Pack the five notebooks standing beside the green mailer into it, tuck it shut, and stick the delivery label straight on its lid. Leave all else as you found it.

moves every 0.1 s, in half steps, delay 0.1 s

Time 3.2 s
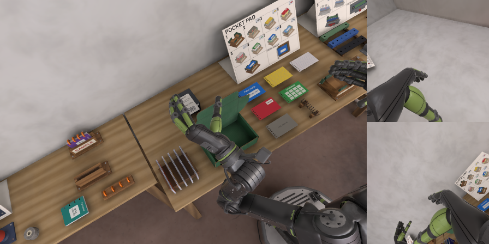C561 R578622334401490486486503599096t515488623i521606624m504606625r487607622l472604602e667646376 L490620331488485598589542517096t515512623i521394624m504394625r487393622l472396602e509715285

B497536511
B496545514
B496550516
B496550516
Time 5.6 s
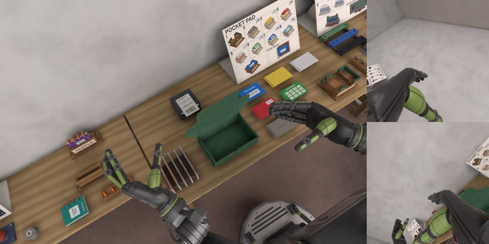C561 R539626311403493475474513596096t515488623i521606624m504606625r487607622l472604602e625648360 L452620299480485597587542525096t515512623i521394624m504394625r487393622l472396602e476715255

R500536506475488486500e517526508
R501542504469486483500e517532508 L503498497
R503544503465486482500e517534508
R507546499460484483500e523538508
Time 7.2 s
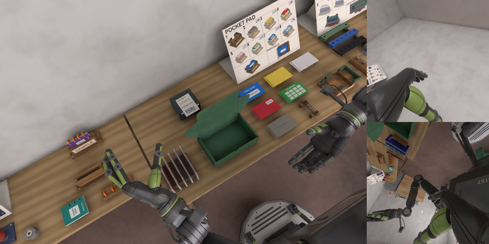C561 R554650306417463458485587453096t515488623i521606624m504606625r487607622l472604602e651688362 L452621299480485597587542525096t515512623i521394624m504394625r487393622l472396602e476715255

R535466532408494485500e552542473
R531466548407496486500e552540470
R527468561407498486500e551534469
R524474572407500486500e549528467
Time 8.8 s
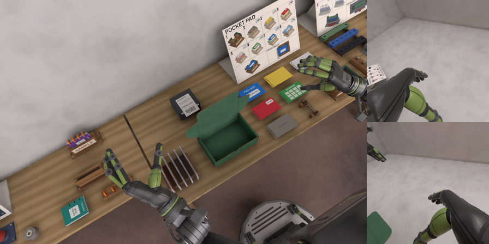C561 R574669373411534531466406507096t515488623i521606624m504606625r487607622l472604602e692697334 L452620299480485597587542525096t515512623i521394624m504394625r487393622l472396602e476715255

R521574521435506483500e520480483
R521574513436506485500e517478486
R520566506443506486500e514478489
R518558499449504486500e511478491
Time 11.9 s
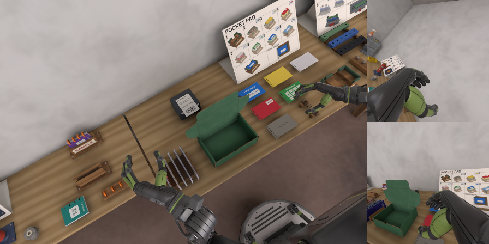C561 R585707372427565478452474584055t515512624i521582626m504582625r488582622l473586609e700684329 L449646302472508596593525526055t515488624i521418626m504418625r488418622l473414609e482724252

R500506500499500501500t500509500i500488500m500488500r500488500l500489500 L492600514479490473500t500491500i500512500m500512500r500512500l500511500e527532487
R499506501t500509500i500494500m500495500r500495500l500489500 L492598514479492473500t500491500i500513500m500512500r500512500l500511500e528530489
R499508501t500504500i500495500m500495500r500495500l500496500 L489598514479492473500t500491500i500506500m500510500r500507500l500511500e528528489
R500508500t500503500m500497500r500497500l500496500 L489600514479492473500t500490500i500507500m500506500r500505500l500506500e528528489
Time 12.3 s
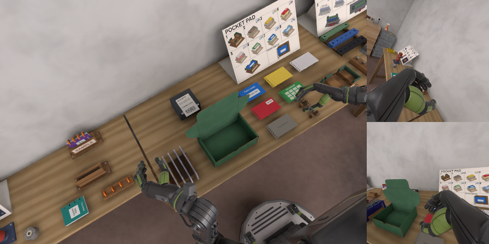C561 R585709373427564478452474584032t515523625i521570626m504570625r488571622l472572609e700686329 L447669306469528591595510529028t515477625i521433626m504433626r488433622l473429609e488731249

R500508500i500497499m500499499 L490600513482492473500t500497499i500504499m500502499r500504500l500505500e528526489
R497508500t501509498i500494499m500497499 L490600513482492473500t501488496i500511497m500504498e527524490
R499506499t500503500i500498500m500499500 L490600513480492475500t500497499i500503499m500501499e525520491
R500504500t500507498i500497499m500497500 L490600513482492476500t501490498i500505499m500503500e527518493
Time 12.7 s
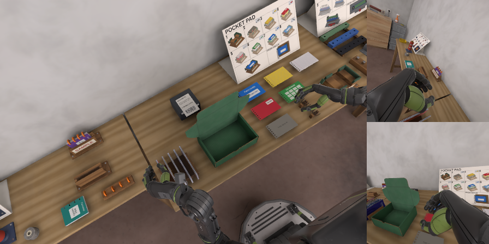C561 R585711373427564478452474584023t515528624i521564625m504567625r488568622l472570609e699689329 L445693309471548583594496535011t516466623i521442624m504439624r488438622l473435609e495737247

R500504500t499497501i500503501m500500501 L490598513482492476500t501486495i499506498m500504499e524516496
R499504499i500503500 L490596513483492477500t499503502i500496501m500499501e521514499
R499502499m500501500 L492588511484492479500t499508503e518510501
R500502500i500501500 L493576507486494483500e514508500
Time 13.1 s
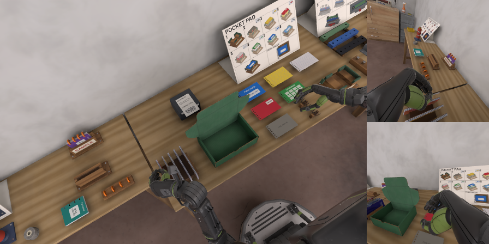C561 R585712374427564478452474584024t515527624i521566625m504566626r488568622l472569609e699690329 L443715312476563574589484542004t516461622i521443624m504440624r488438622l473435609e500741246

L494554506490496487500e508504503
R500500497 L497534503494496492500
L499514499497498494500
L500504497499500499500
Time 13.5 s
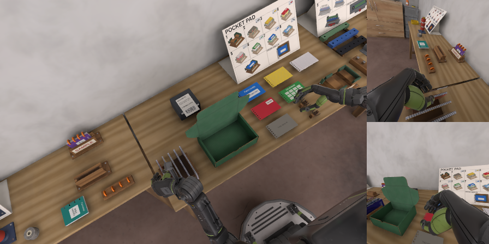C561 R584713374427564478452474584025t515527625i521567625m504567625r488568622l472569609e699691329 L442727314480570569586480546014t515468624i521438625m504438625r488438622l473435609e503742246

hold
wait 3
L499496496
L499494496
hold
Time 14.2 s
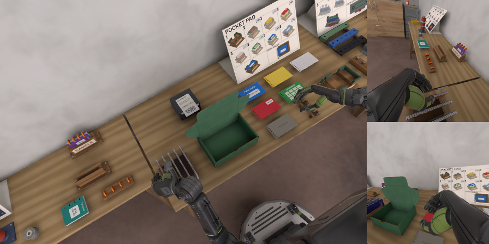C561 R585713374427564478452474584025t515527625i521567625m504567625r488568622l472569609e699691329 L442727313480570568587480546014t515468624i521438625m504438625r488438622l473435609e503742246

hold
L500498497
hold
L500504497499500499500
L500512500496500496500
L501524504490500493500
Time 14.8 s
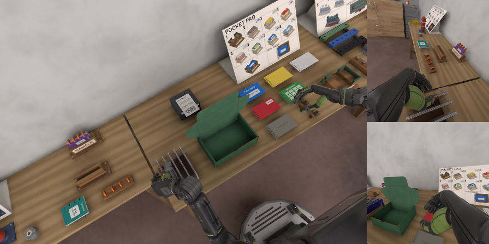C561 R585713374427564478452474584025t515527625i521567625m504567625r488568622l472569609e699691329 L442727313480571568586480546014t515468624i521438625m504438625r488438622l473435609e502742246

L501534507486500492500
L500538506486500492500
L499538504491500494500
L499534504494500497500
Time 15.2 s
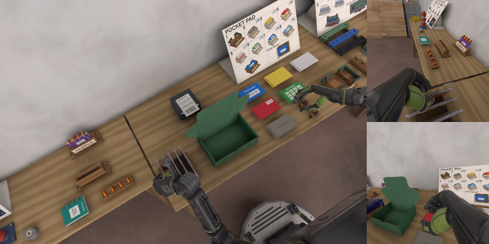C561 R585713374427564478452474584025t515527625i521567625m504567625r488568622l472569609e699691329 L442734315485578561585479548014t515468624i521438625m504438625r488438622l473435609e502742248

L499530501
L499520499
hold
hold
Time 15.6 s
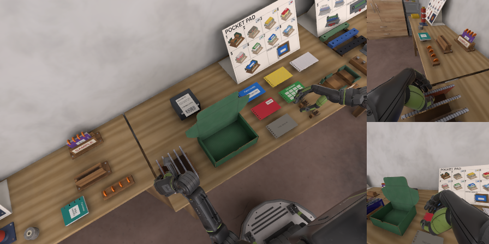C561 R585713374427564478452474584025t515527625i521567625m504567625r488568622l472569609e699691329 L442741315486579559585479548014t515468624i521438625m504438625r488438622l473435609e504743247

hold
Lt500495500i500504500m500505500r500505500l500506500
hold
Lt500495500i500504500m500505500r500506500l500506500
Lt500495500i500505500m500505500l500506500
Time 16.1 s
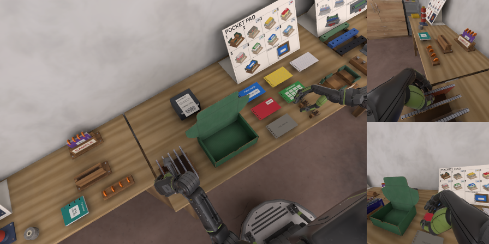C561 R585713374427564478452474584025t515527625i521567625m504567625r488568622l472569609e699691329 L442741315486579559585479549008t515465624i521441625m504442625r487441622l472440610e504743247

Lt500500499m500505500r500500499l500506500
Lt500500499i500505500m500500499r500500499
Li500505500m500499499l501501499
Lt501490498i500502499m500502499l501502499
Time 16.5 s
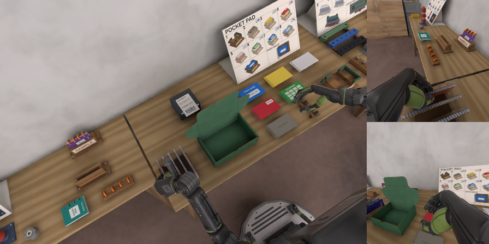C561 R584713374427564478452474584025t515527625i521567625m504567625r488568622l472569609e699691329 L442741315486579559585479548006t515466625i521446625m504445626r487443621l472445610e504743247

L501498499t501485496i500503498m500505499r500501500
Lt502482495i499505497m500506499l500501500
L501492499501500504500i499507497m500506498l500502499
L503480500500500511500r500502499e496498490
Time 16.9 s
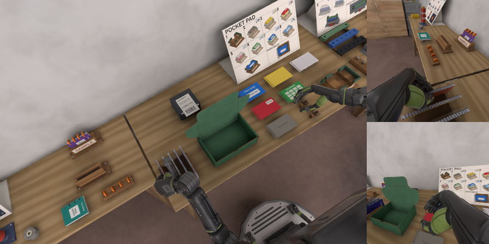C561 R584713374427564478452474584025t515527625i521567625m504567625r488568622l472569609e699691329 L442741315486579559585479548003t515463625i521447625m504445626r487443622l472444610e504743247

L504464499499500521500m501506497l501503499e494498489
L506450500500498531500e494500489
L506440494500508531500
L501432484499524527500
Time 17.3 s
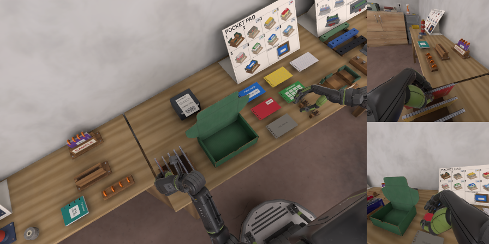C561 R584713374427564478452474584025t515527625i521567625m504567625r488568622l472569609e699691329 L442734316473576559587493548002t515463625i521446625m504445626r487444621l472445609e503743244

L497428475497536523500
L497422469496544521500t500486495i500509496
L510428476496548521500
L530442493499550521500e472480438
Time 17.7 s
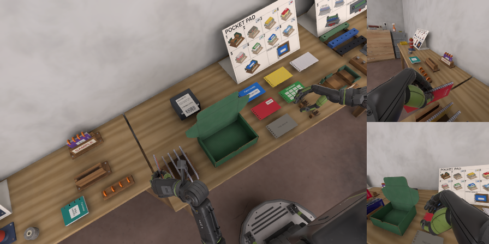C561 R585713374427564478452474584025t515527625i521567625m504567625r488568622l472569609e699691329 L442719311475573564596511525002t516462624i521445625m504445626r487444621l473447609e496740234

L552464513501548521500
L575486532503546523500
L588500545506546523500
L589504546507546521500
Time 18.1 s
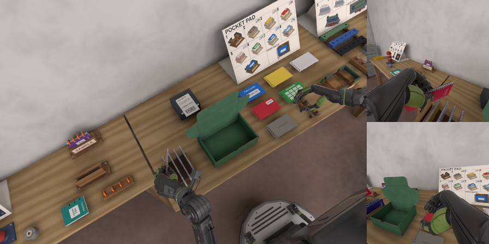C561 R584713374427564478452474584025t515527625i521567625m504567625r488568622l472569609e699691329 L454711314488570571595528489002t516462624i522445625m504445626r487444621l473447609e494738223

L589504546507544521500e508500472
L589504546506544523500e500496477
L589506546504544521500e494494489
L588508548506544520500
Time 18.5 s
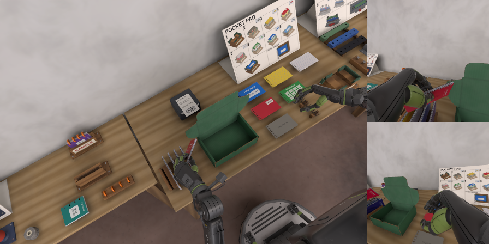C561 R585713374427564478452474584025t515527625i521567625m504567625r488568622l472569609e699691329 L475711325502565576580544460002t516462624i522445625m504445626r487444621l473447609e496739218

L584514552507540518500
L581524555504534516500t499487495m500506497l501500500
L577532556503530514500
L575536558503528514500
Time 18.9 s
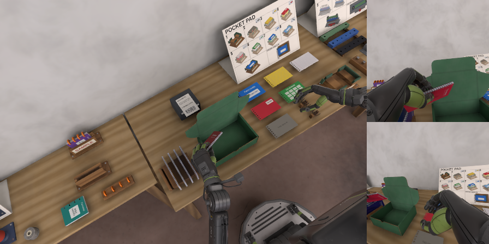C561 R585713374427564478452474584025t515527625i521567625m504567625r488568622l472569609e699691329 L495715336515564576558556441002t516462624i522445625m504445626r487444621l473447609e495739220

L569536555504526513500i499508497l499500500
L560532548504522510500
L545524537501516507500
L531514525501512504500
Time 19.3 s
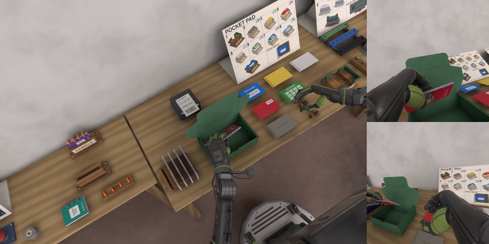C561 R585713374427564478452474584025t515527625i521567625m504567625r488568622l472569609e699691329 L511723348524563573540563433002t516462624i521445625m504445625r487444621l473447609e497741228

L517508514500508503500
hold
L500498497
hold
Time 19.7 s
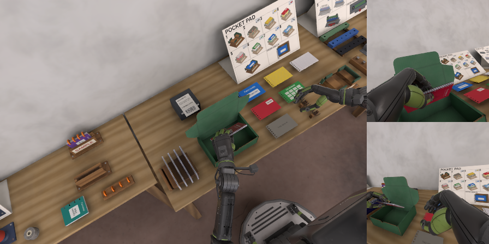C561 R585713374427564478452474584025t515527625i521567625m504567625r488568622l472569609e699691329 L515725352527564572534564431002t516462624i521445625m504445625r487444621l473447609e496740231

hold
L497510503
L496524507503500500500
L494542514t498487495m501507496
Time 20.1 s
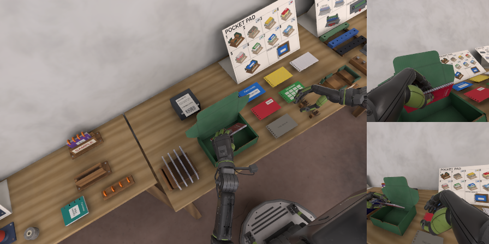C561 R585713374427564478452474584025t515527625i521567625m504567625r488568622l472569609e699691329 L515727353527564572534564431002t516462624i521445625m504445625r487444621l473447609e497740231

L493554518
L492556517500498500500
L490550516
L493538513
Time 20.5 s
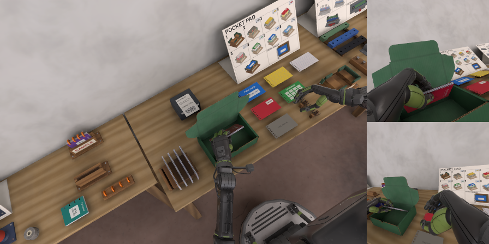C561 R585713374427564478452474584025t515527625i521567625m504567625r488568622l472569609e699691329 L514739357527563573534564431002t515462624i521445625m505446625r487444621l473447609e500742232

L493524510
L493516510
L493512507
L496506504
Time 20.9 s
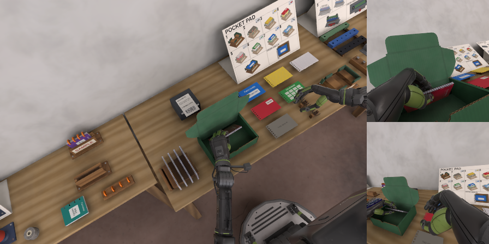C561 R585713374427564478452474584025t515527625i521567625m504567625r488568622l472569609e699691329 L512745360526563573534564431002t515462624i521445625m505446625r487444621l473447609e501743233

hold
L500498497
hold
Lt499490497i499506498m500505498
Lt499497499i500502499m500502499
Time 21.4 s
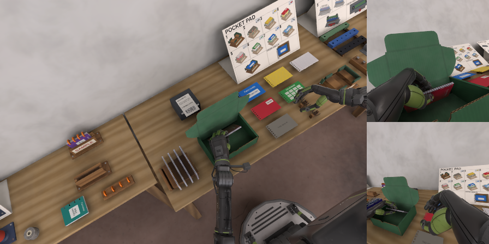C561 R585713374427564478452474584025t515527625i521567625m504567625r488568622l472569609e699691329 L512745361526563573534564431002t515462624i521445625m505446625r487444621l473447609e501743234

Lt500501500i500499500m500499500r500499500l500499500
Lt500503500i500497500m500497500r500496500l500496500
Lt500505500i500495500m500495500r500494500l500494500
Lt500505500i500495500m500494500l500493500
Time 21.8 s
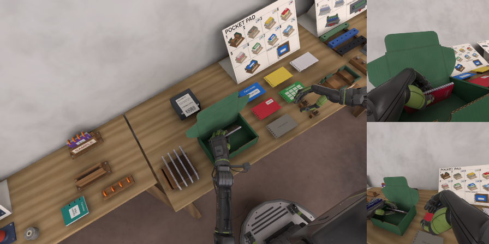C561 R585713374427564478452474584025t515527625i521567625m504567625r488568622l472569609e699691329 L512745360526563573534564431006t515465624i521443625m504444625r487442621l473444609e501743234

Lt500503500r500497501l500493500
Ll500495500
hold
L503496492494500497500
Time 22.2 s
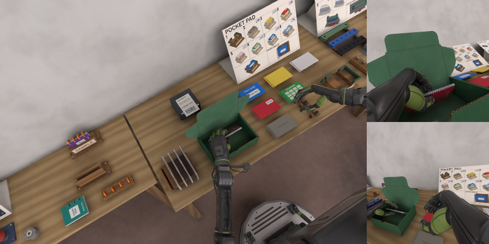C561 R585713374427564478452474584025t515527625i521567625m504567625r488568622l472569609e699691329 L512745360526563573534564431015t515469624i521439625m504439625r487438622l473436609e501743234

L507492484487500493500
L508486480483500492500
L508478480482500490500
L507460482480498489500e473484513
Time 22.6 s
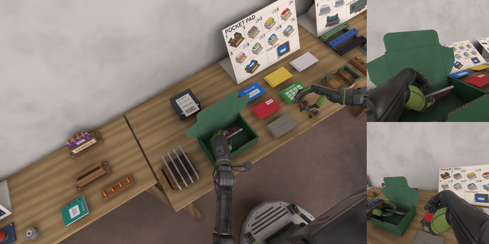C561 R585713374427564478452474584025t515527625i521567625m504567625r488568622l472569609e699691329 L514744357530569566537555425015t515469624i521439625m504439625r487438622l473436609e499742233

L503442480480494486500
L483434469482482482500
L462434456486468477500
L449442449490458476500
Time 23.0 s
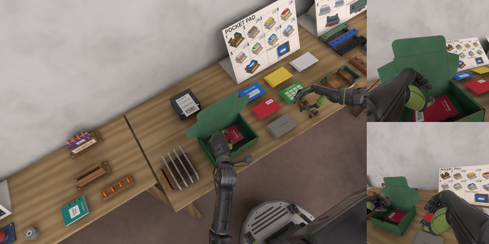C561 R585713374427564478452474584025t515527625i521567625m504567625r488568622l472569609e699691329 L512732352532574559551539423015t515469624i521439625m504439625r487438622l473436609e495740236

L443448446494454475500
L440460449496452476500
L439472454497450477500
L438484461499450479500
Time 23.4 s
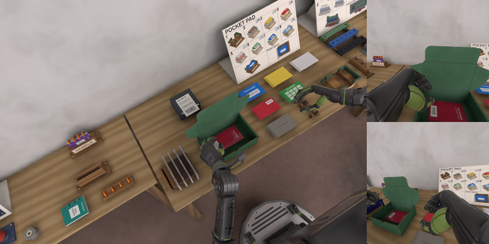C561 R585713374427564478452474584025t515527625i521567625m504567625r488568622l472569609e699691329 L499722341524572566580523445015t515469624i521439625m504439625r487438622l473436609e499742236

L438496463499450479500e523510511
L438504463500448477500e523510514
L439506465501448479500e523510520
L439506468500450480500
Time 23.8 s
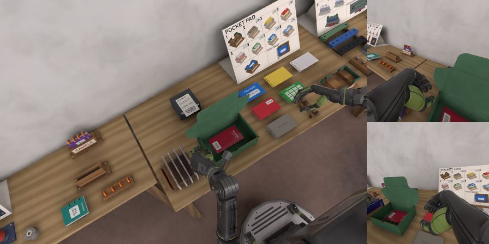C561 R585713374427564478452474584025t515527625i521567625m504567625r488568622l472569609e699691329 L485721333510569572598508480015t515469624i521439625m504439625r487438622l473436609e505744239

L438504466500450480500
L439504468500450477500
L439506468500450477500
L438506466500450480500
